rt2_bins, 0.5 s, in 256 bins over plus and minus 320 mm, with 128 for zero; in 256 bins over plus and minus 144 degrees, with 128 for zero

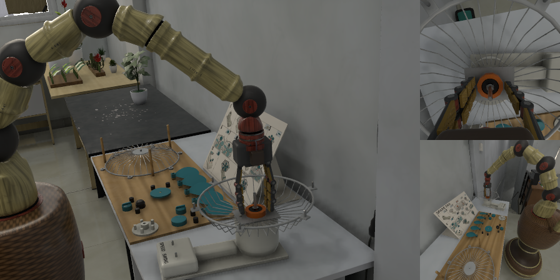R 652 -248 873, 0 0 -100, -100 10 0, 62. Base. Camera 207 -1337 1476, 28 90 -33, 94 -32 -8

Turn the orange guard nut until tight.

0 128 128 128 128 128 173 213 128 128 128
